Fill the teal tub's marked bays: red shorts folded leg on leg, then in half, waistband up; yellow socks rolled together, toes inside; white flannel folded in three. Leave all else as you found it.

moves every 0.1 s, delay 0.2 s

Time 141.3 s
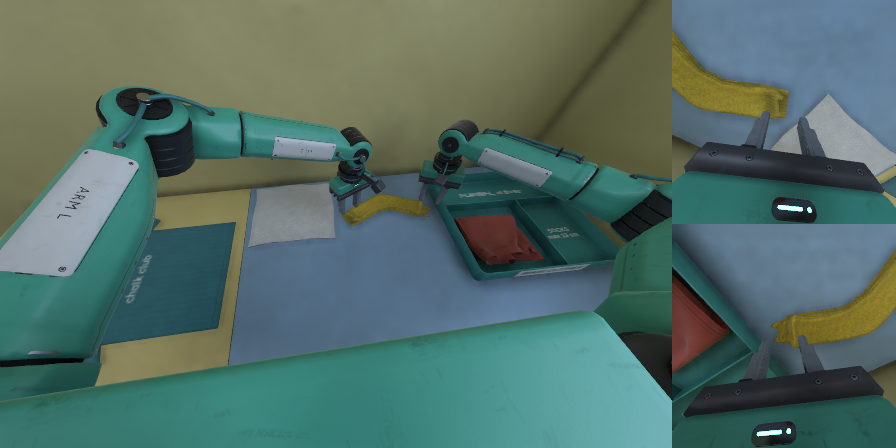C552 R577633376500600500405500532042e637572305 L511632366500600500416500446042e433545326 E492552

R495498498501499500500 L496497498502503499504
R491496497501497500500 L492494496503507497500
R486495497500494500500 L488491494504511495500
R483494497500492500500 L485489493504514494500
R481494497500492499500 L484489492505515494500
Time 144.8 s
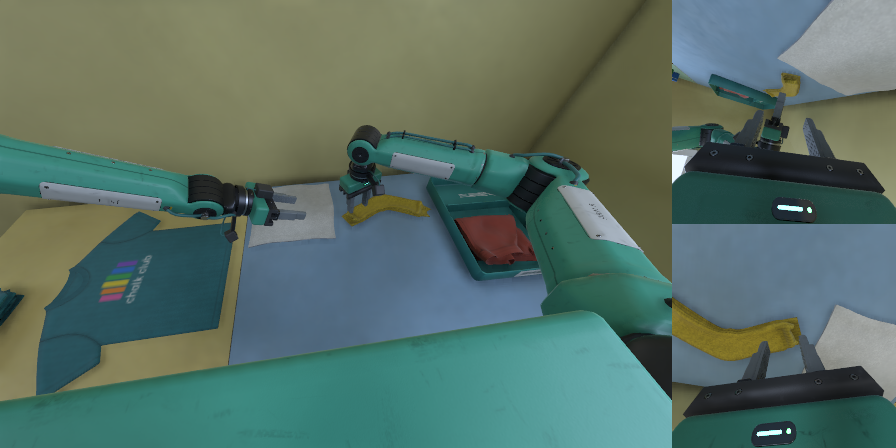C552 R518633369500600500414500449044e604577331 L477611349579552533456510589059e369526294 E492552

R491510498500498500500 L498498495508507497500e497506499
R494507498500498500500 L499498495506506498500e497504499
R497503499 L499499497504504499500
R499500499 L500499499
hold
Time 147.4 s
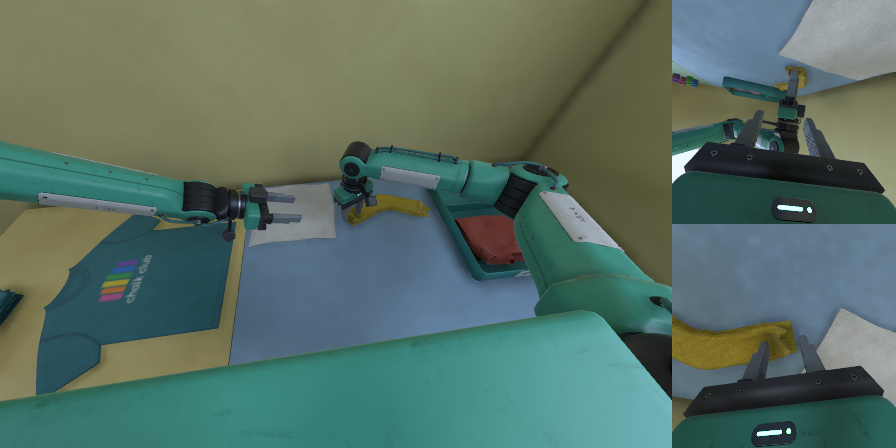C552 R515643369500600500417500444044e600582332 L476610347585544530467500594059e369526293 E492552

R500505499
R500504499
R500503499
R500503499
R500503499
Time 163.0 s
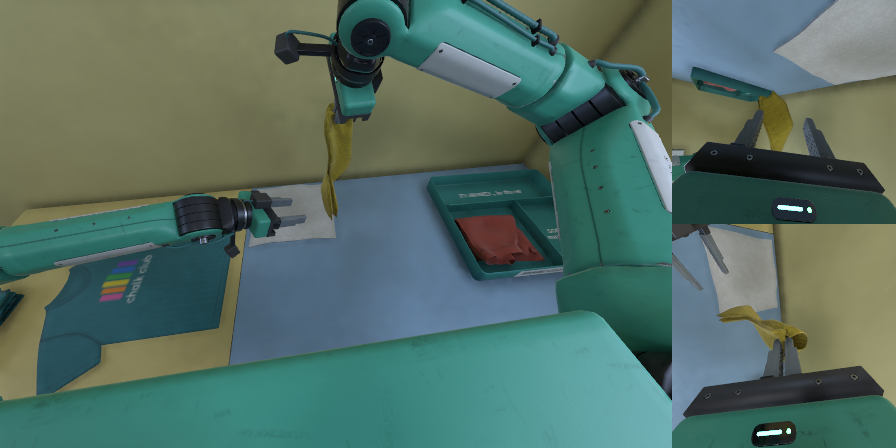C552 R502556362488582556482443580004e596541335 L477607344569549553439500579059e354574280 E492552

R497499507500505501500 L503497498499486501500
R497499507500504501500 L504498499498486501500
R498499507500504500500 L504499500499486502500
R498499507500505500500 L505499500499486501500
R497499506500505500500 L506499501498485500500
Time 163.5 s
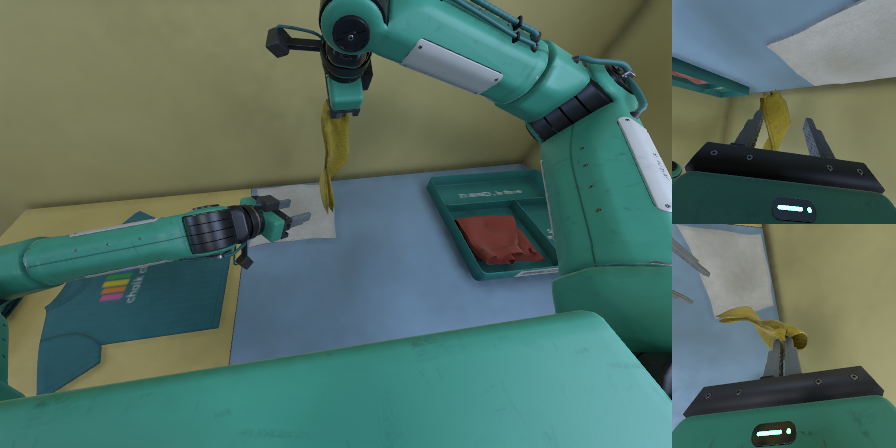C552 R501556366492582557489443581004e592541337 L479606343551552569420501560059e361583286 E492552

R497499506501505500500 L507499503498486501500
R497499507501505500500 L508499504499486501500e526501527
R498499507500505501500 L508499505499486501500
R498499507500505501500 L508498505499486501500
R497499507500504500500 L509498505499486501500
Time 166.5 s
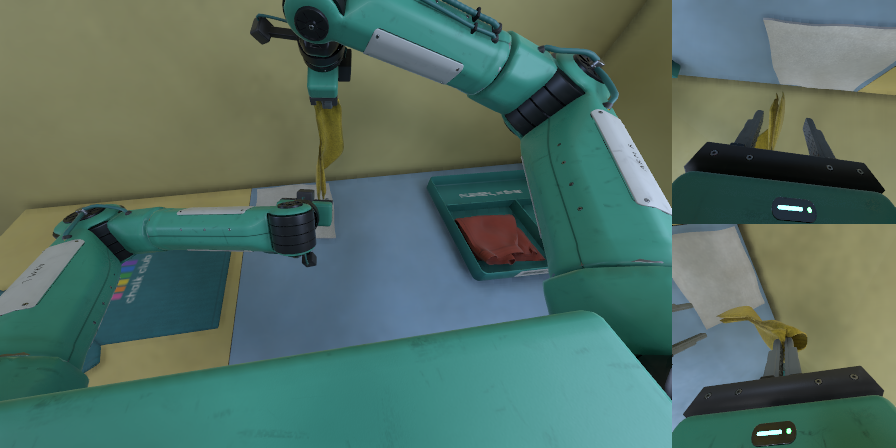C552 R497556375503582557504443582004e584539339 L487606349507557582400500508059e392587310 E492552

L506503512500500499503e502484506
L507506520e503489505
L507509525499500500492e504499503
L506512526
L505513525500500500490
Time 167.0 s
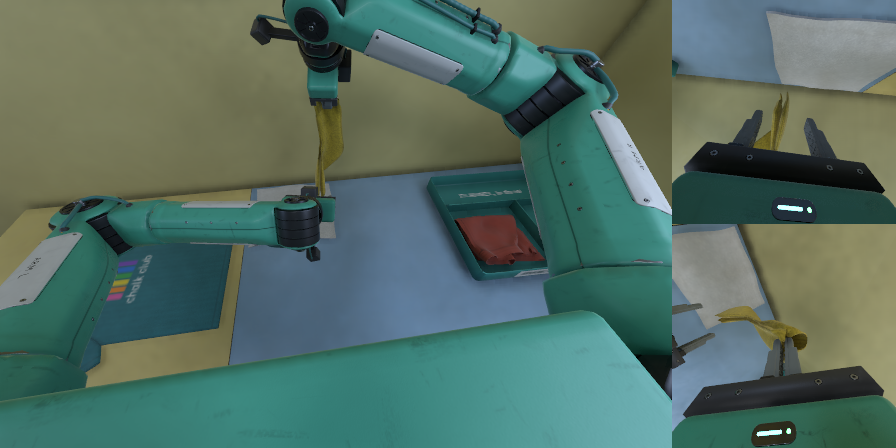C552 R497556375503582557504443582004e584539339 L489608356507557582400500508062e394583313 E492552

L503513523
L502513519
L501511514
L500507510
L500503504
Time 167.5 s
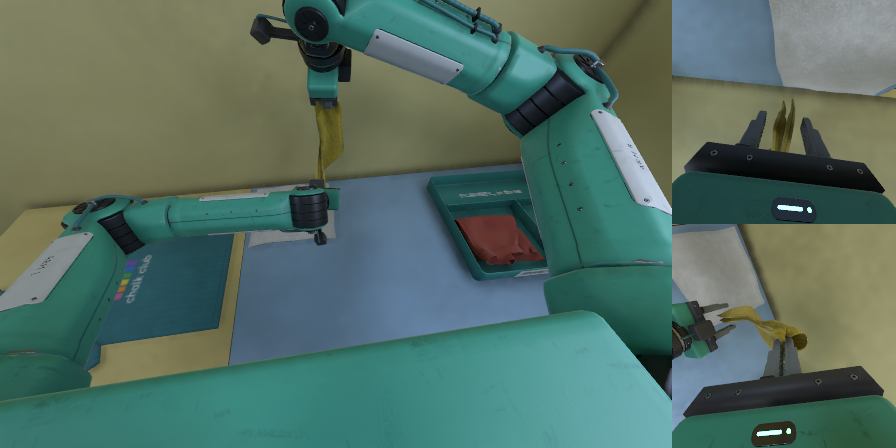C552 R497556375503582557504443582004e584539339 L492615368506558581400500508051e396585313 E492552

L500501500500500500503
hold
L500499499500500500481
hold
hold
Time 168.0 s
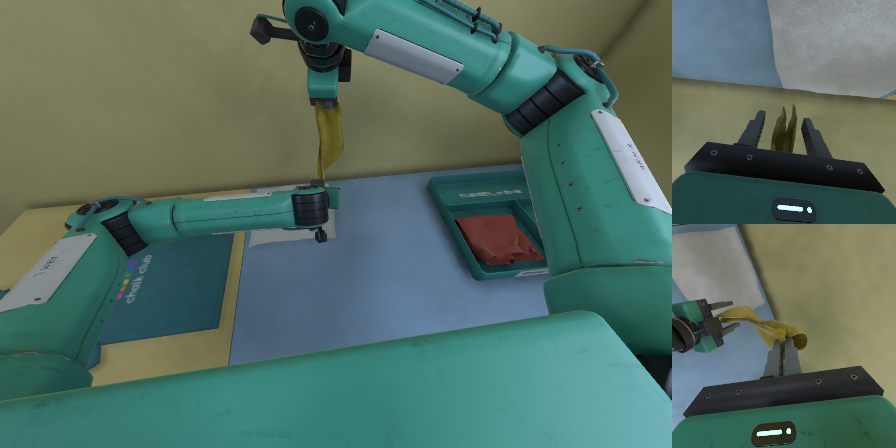C552 R497556375503582557504443582004e584539339 L492618371507558581400500508054e396586313 E492552

hold
L500499499501500500483
hold
hold
hold
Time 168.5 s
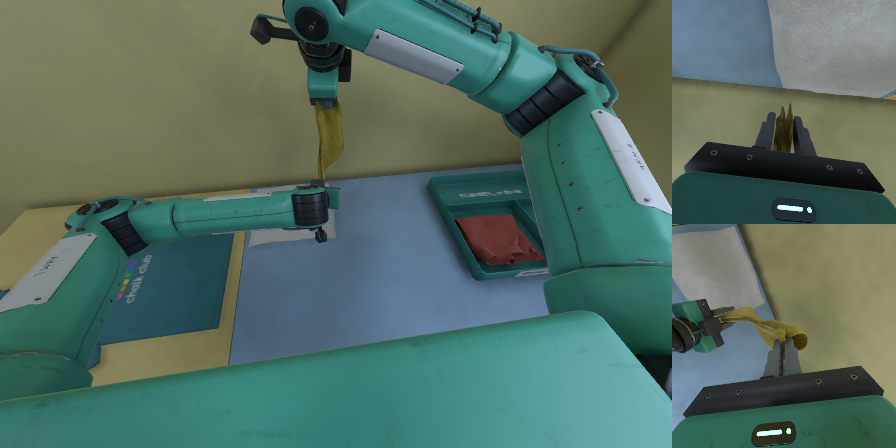C552 R497556375503582557504443582004e584539339 L492617371507558582400500508018e396586313 E492552

L500499499500500500482
hold
hold
hold
hold
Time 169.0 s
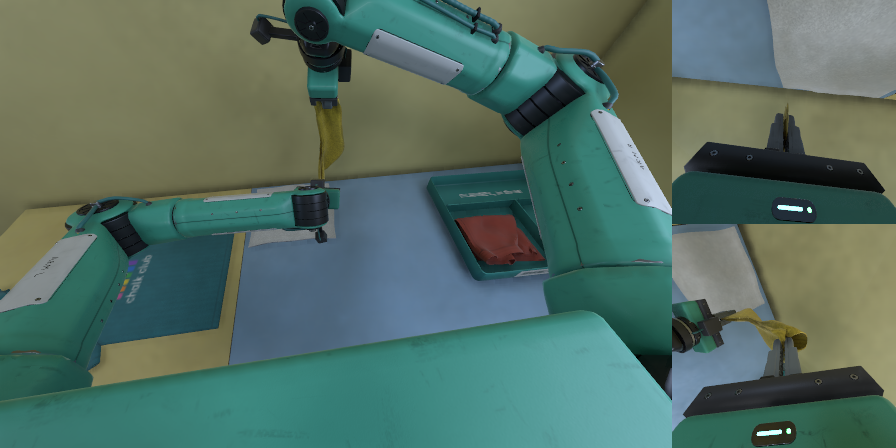C552 R497556375503582557504443582004e584539339 L492617371507557582400500508004e396586313 E492552

hold
hold
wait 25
R501500498500499502500 L501499499500503500500
R503500498500498503500 L502499498501507499500
R504501497499496504500 L503500497502511498500
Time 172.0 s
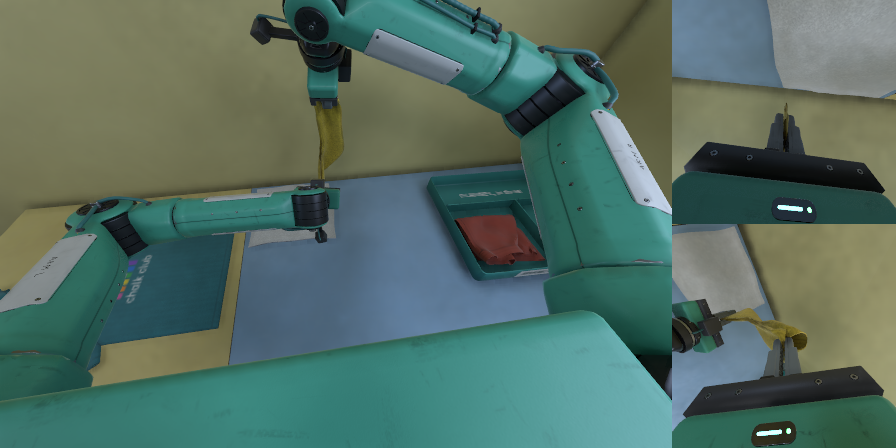C552 R497556375502582557504443582004e584539339 L492617371507557582400500509004e396586313 E492552

R504501496499495504500 L503501497503513498500
R505501496499494505500 L504500497503514498500
R505501496499494505500 L505500497502515498500
R506502496499494505500e516509496 L504500497502515498500
R505501497499494505500e518508495 L504501497503515498500
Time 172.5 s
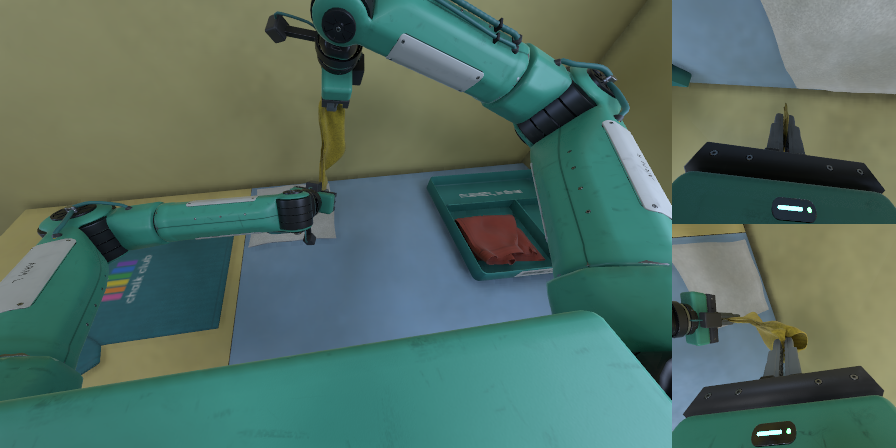C552 R500557374491582556501444583004e590543337 L494618370527554580405503530004e389585309 E492552

R504501497499494506500 L504501496503515498500
R505502497499494506500 L504500497503514498500
R505502496499494505500 L504500497503514498500
R505501496499494505500 L504500497503515498500
R505501496499494505500 L504500497503515498500e490497493
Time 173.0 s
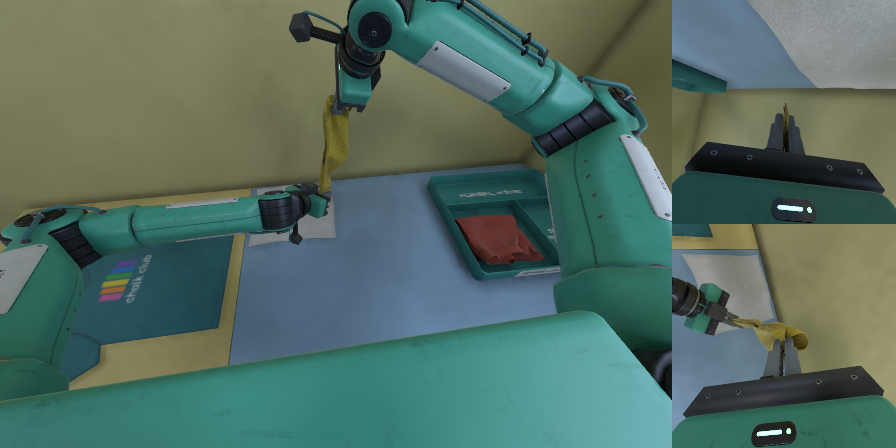C552 R502558373476582552497445584004e600548335 L496618369550548572417504555004e380583305 E492552

R505501496499494505500 L504501497502515499500e493500494
R505502497499494505500 L504501497502515499500e494497496
R505502497499494505500 L504500497503515498500e496492499
R505502496499494505500 L504500497503514498500e498487502
R504502496499494505500 L505500496502514498500e501478507
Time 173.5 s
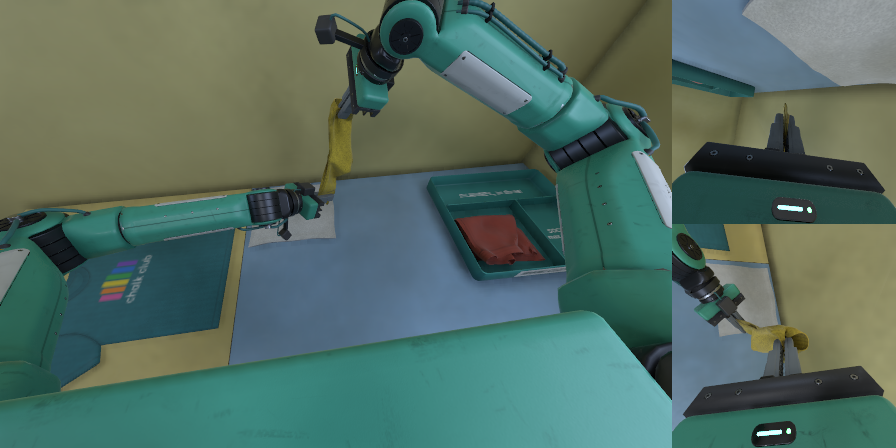C552 R505559371462580547492446584004e608554331 L498619368570543557436503576004e375581301 E492552

R504501497499494505500 L504500497502513498500e504470511
R504501497499495504500 L503500498502512498500e507465513
R504500497499497503500 L503500498502510499500
R502500498500498503500 L501500498501507500500
R501499498500498502500
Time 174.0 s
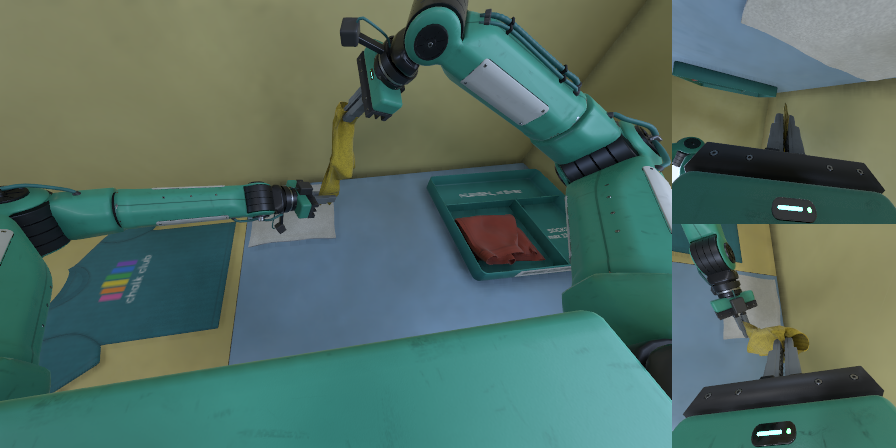C552 R507561370451577542488447584004e614559327 L500620367583538541456501590004e375570304 E492552

L500499498500501500500
R499499499
hold
hold
hold
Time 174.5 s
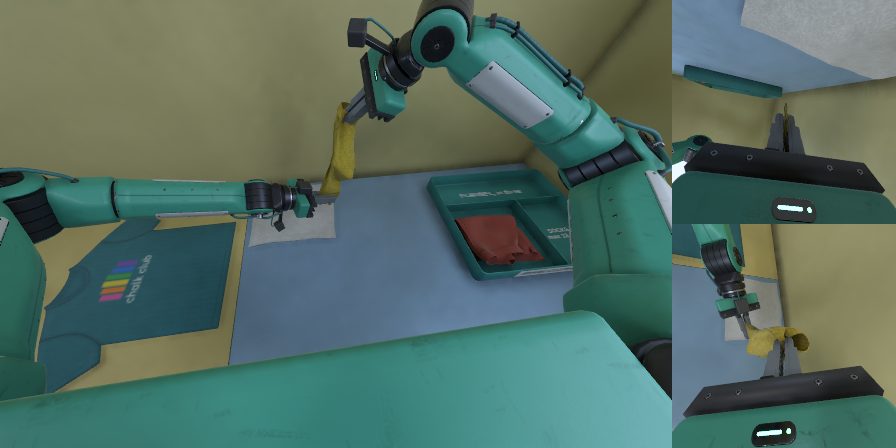C552 R508561370448576540487447584004e616560326 L500620367585538537460500592004e377563307 E492552

hold
hold
hold
hold
hold
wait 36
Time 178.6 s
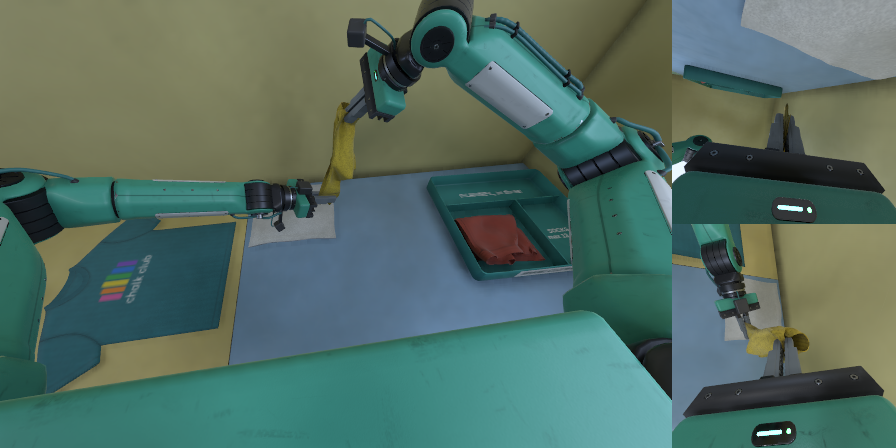C552 R508561370448576540487447584004e616560326 L500620367585538537460501592004e377563306 E492552

hold
hold
hold
hold
hold
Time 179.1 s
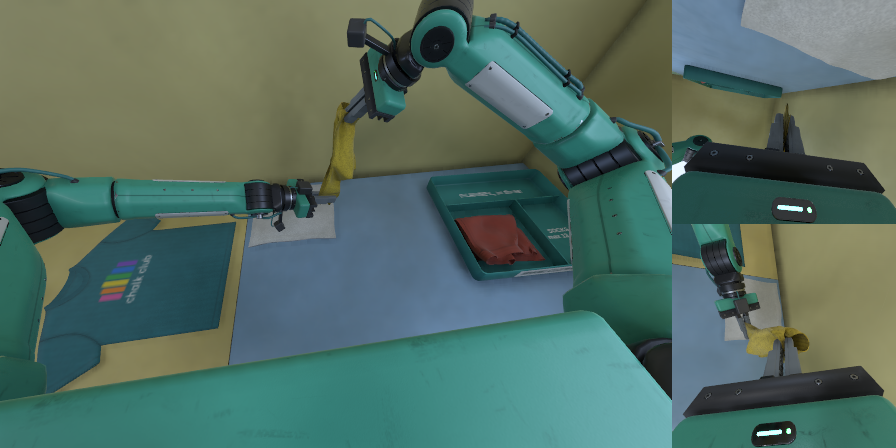C552 R508561370448576540487447584004e616560326 L500620367585538537460501592004e377563306 E492552

hold
hold
hold
hold
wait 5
R501499499500500499500 L501500499494497497500
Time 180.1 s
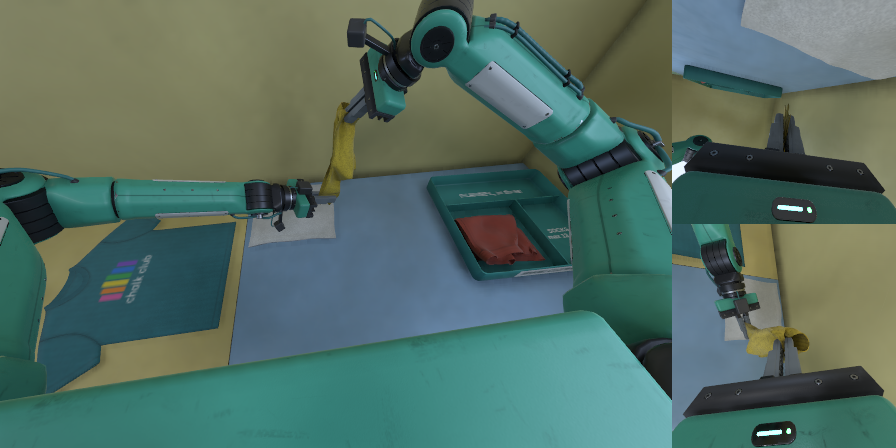C552 R508561370448576540487447584004e616560326 L500620367585538537460501592004e377563306 E492552

R502499499 L501500499487494494500
R502500500 L500499499480491490500
R502501500 L500499499474488488500
R502501500 L500499498471487487500
R502501500 L500498498471487486500
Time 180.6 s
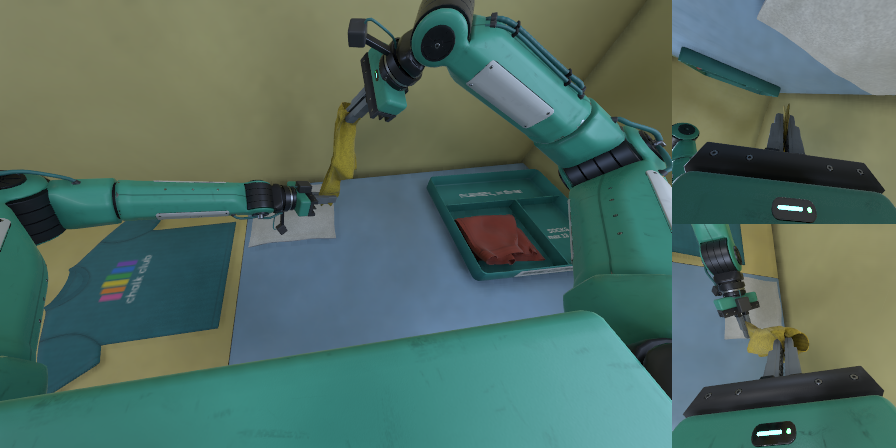C552 R508561370449576540487447584004e616560326 L501620367585537537453521586004e377564306 E492552

R502502500 L500499499471487486500
R502503500 L500500499471487486500
R502503499 L501499499471488487500
R501502499 L500499498471488487500
R501502499 L500499498471487487500
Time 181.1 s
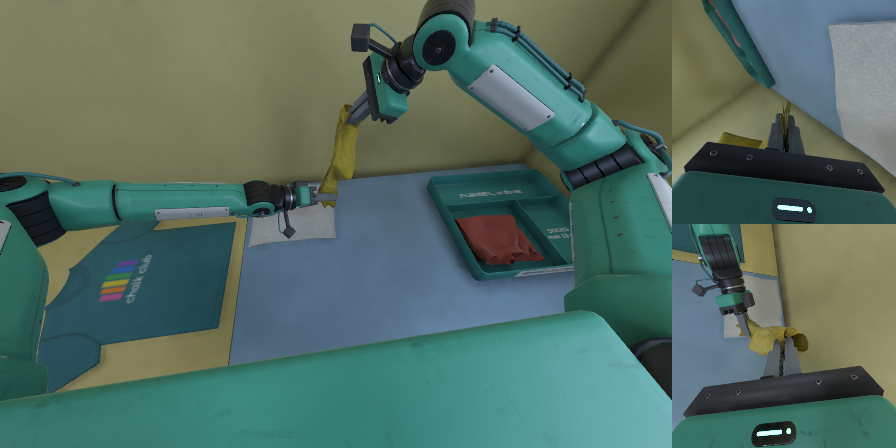C552 R510563371449576540487447584004e618562325 L500620367585537537449576540004e378563307 E492552

R500502499 L500499498471487486500e505493503
R499502498 L501499498471486487500e499507500
R499504498e499501499 L501499498471487487500e495523494
R498505498 L500500497471487486500e498515496
R498504498 L501499497471487486500
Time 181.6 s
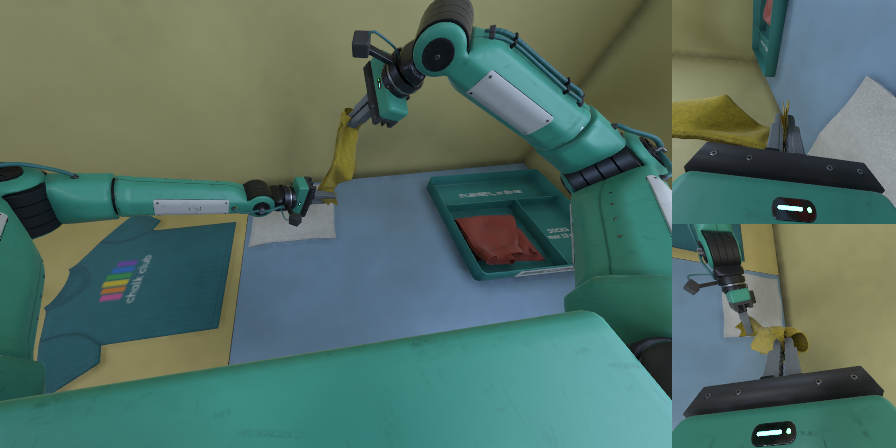C552 R510565371449576540487447584004e618562325 L500620367585538537468592479004e377565306 E492552

R498504498 L502498497471487487500
R499506498 L502499497471487487500
R498505498 L501498498471487487500
R498505498 L500499498471487486500
R498505498 L500499498471487486500
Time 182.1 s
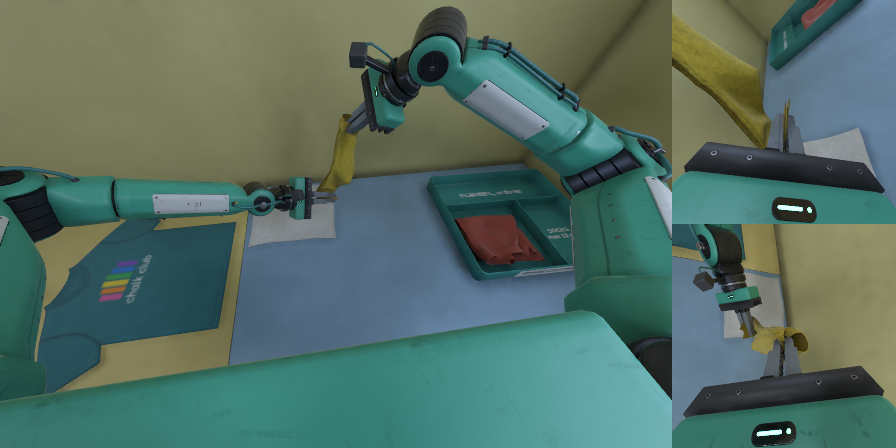C552 R509568371449576540487447584004e618563324 L500620367585538537498573431004e378562307 E492552

R499505498 L500499499471487487500
R499504498 L500499499471487487500
R499505498 L500499499471487487500
R498505498 L500499498471487487500
R498505499 L500499499472488487500
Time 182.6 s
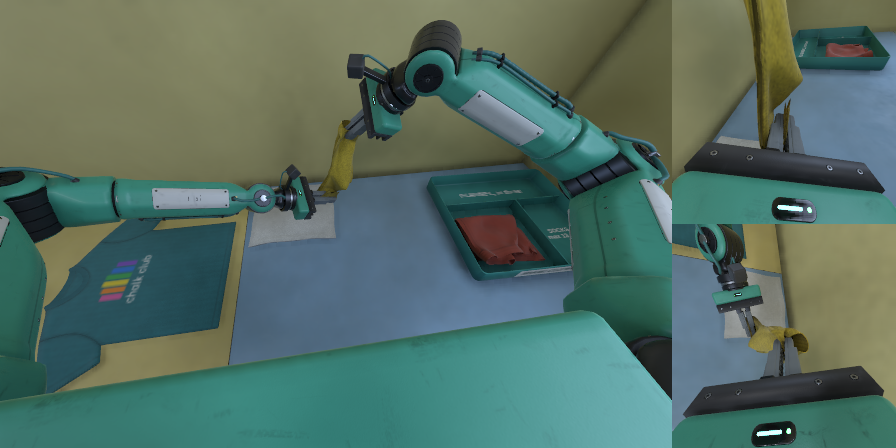C552 R508571370449576540487447584004e619565324 L500620367585538537534515407004e377563307 E492552

R499504499 L500499499477490489500
R499503498 L500500499484492492500
L500499499492496496500
hold
hold
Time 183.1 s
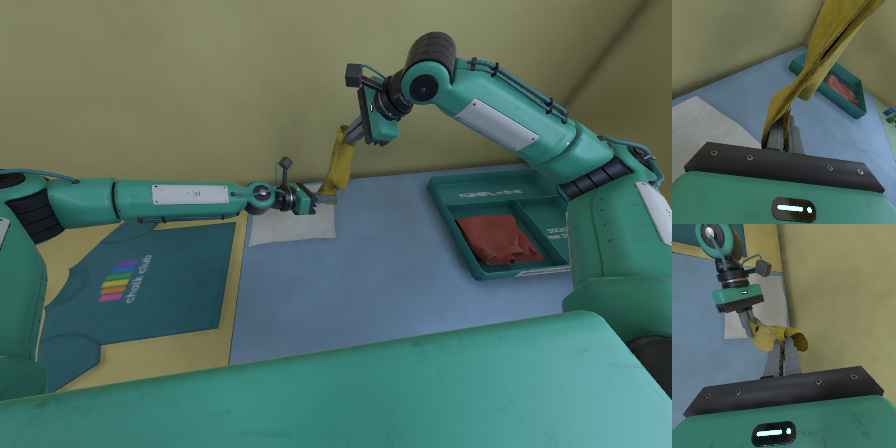C552 R508574370449576540487447584004e619566324 L501620367585537537549471418004e377564306 E492552

hold
R500499499
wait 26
R501501500 L500499498494497497500
R503503501 L500499498488494495500
R505505502 L500499499482492492500
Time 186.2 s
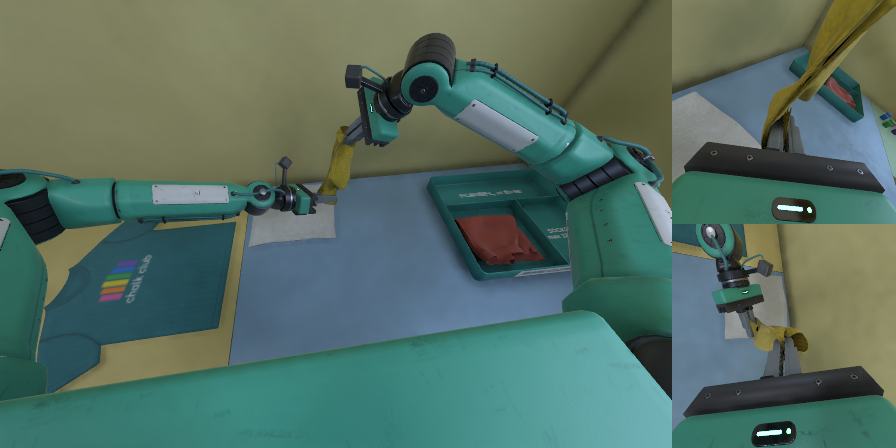C552 R508574370449576540487447584004e619567324 L501620367585537537550465421004e377564306 E492552

R507506502 L500499499477490490500
R507507502 L499499499475489488500
R507507502 L500499499475489488500
R507508502 L499499499475488488500
R507507502 L500499499475489489500
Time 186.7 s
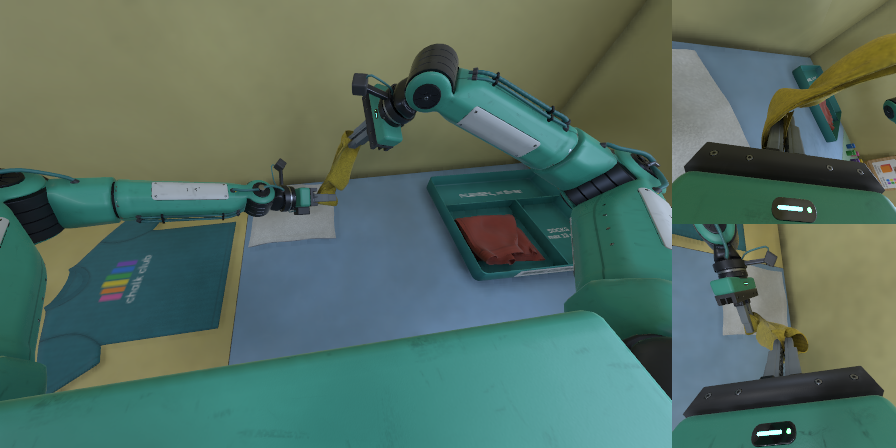C552 R511578372449576540487447584004e622569321 L501620367585537537552428454004e377564306 E492552

R507507502 L500499499475489489500
R505506501 L500499499475489489500
R501505500 L499499499475489488500
R499504499 L499499499475489488500
R498504498 L499500499475489489500
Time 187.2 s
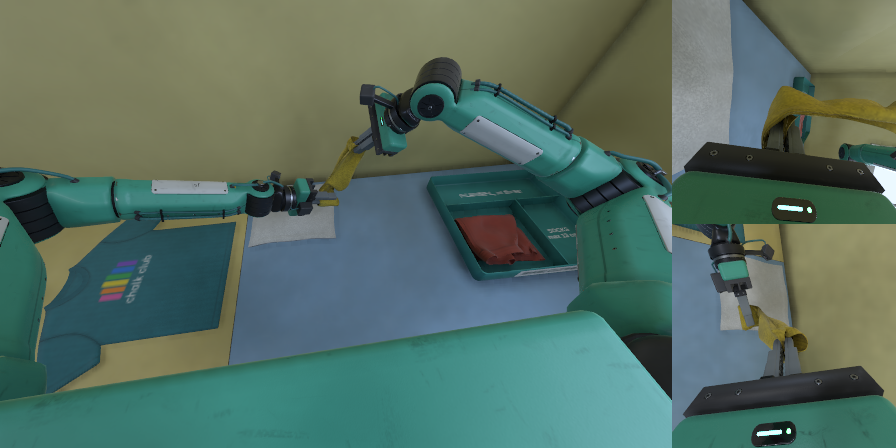C552 R514582373449576540487447584004e624571319 L501620367585538537541409500004e377563307 E492552

R498504498 L500499499475488489500
R498504498 L500499499475488489500
R498504498 L500500499475489488500
R498504498 L499500499475489488500
R498504498 L499499499475489489500
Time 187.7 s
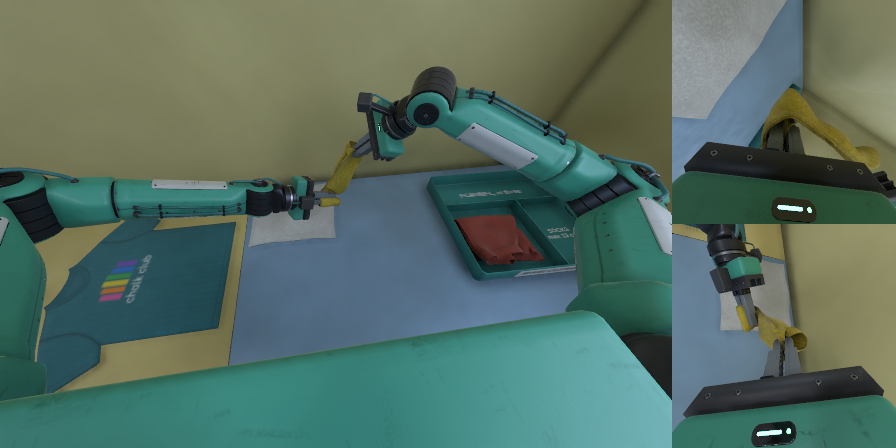C552 R513586373449576540487447584004e624573319 L501620367585538537513417555004e377564307 E492552

R498504498 L500498499475489489500
R499504498 L500499499475489488500
R499504498 L499500499475489488500
R498504498 L499499499476489489500
R498503498 L500499499481491491500
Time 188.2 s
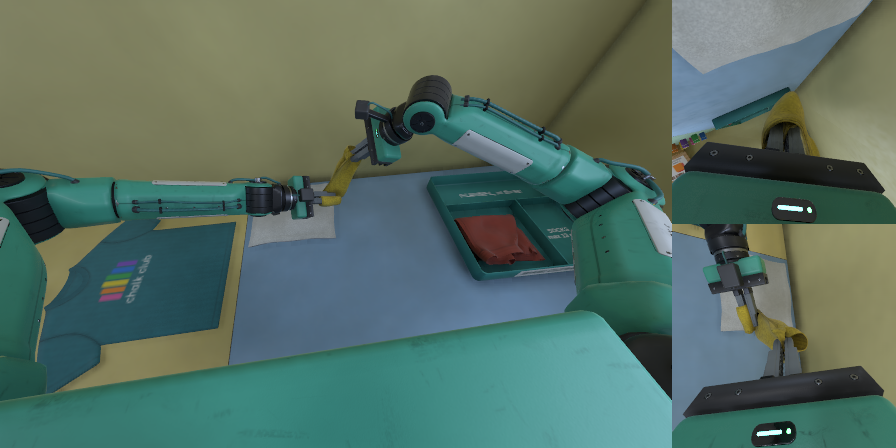C552 R513589372449576540487447584004e624574319 L500620367585537537483453587004e377564306 E492552

R499502498 L500499499486494494500
L500499499492497497500
L500499499498499499500
hold
hold
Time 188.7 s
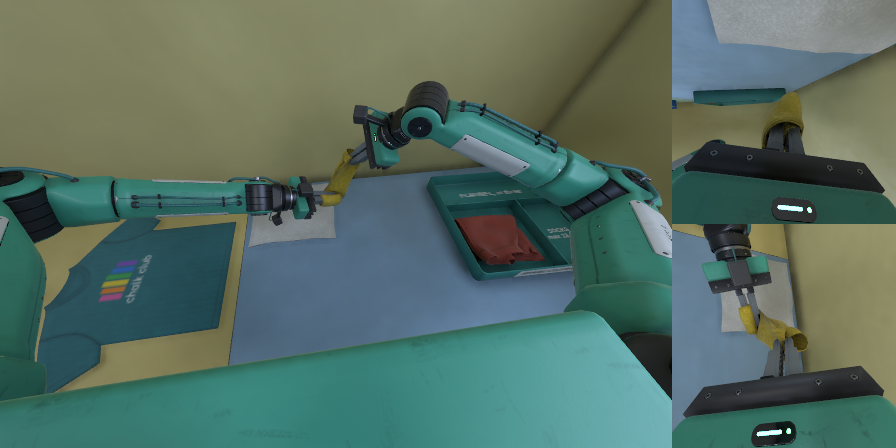C552 R512590372449576540487447584004e623575319 L501620367585538537470476592004e377563307 E492552

hold
hold
L499499498
hold
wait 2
R500500495 L500500499496498498500
